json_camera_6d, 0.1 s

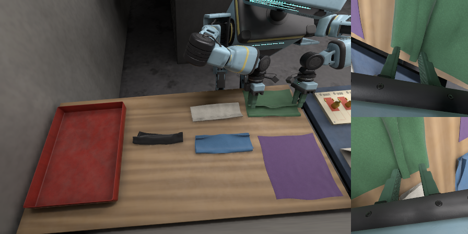R 388 -65 850, 8 86 51, -4 51 -86, 34. L 617 -70 843, 7 86 50, 3 -51 86, 34. Base. Camera 1597, -4 -51 -86
{"right": {"position": [0.388, -0.065, 0.850], "rotation": [0.996, -0.046, -0.072, -0.038, 0.514, -0.857], "gripper": 0.034}, "left": {"position": [0.617, -0.070, 0.843], "rotation": [-0.997, 0.044, 0.061, 0.030, -0.506, 0.862], "gripper": 0.034}, "base": [0.000, 0.000, 0.000]}

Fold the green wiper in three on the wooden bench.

{"right": {"position": [0.388, -0.064, 0.851], "rotation": [0.997, -0.041, -0.067, -0.032, 0.563, -0.826], "gripper": 0.034}, "left": {"position": [0.617, -0.068, 0.844], "rotation": [-0.997, 0.040, 0.059, 0.026, -0.562, 0.827], "gripper": 0.034}, "base": [0.000, 0.000, 0.000]}
